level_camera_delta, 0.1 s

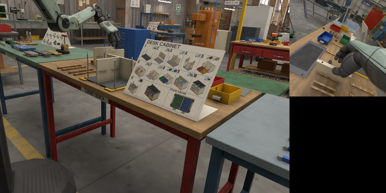R -196 201 1575, 19 97 15, 72 -3 -69, 30, tips 19 32 149, 31 81 151, 8 80 150, -13 48 80. Base. Camera 1233, 2 34 94, 100 -6 0

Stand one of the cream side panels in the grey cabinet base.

R500510501501500500499t500500500i500500500m500500500r500500500
